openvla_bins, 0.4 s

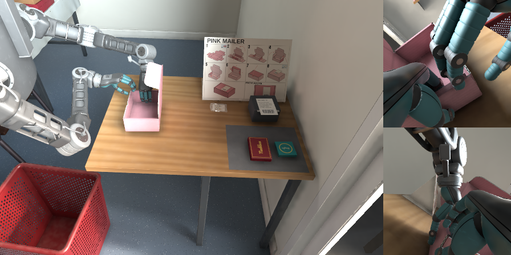R -298 -182 1311, 62 53 58, 78 -48 -40, 36, tips 15 21 125, 21 73 125, 4 72 126, -12 73 122. L -229 -143 1342, -3 67 74, -3 -74 67, 4, tips 15 -40 122, 21 -59 124, 4 -60 124, -12 -61 120. Base. Camera 861, 2 -72 -70

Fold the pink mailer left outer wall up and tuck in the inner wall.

128 127 127 128 128 128 56 128 128 128 128 128 128 128 128 127 128 128 128 128 128 128 128 128 128 0 128 132 131 128 127 129 128 129 128 128 129 128 128 128 128
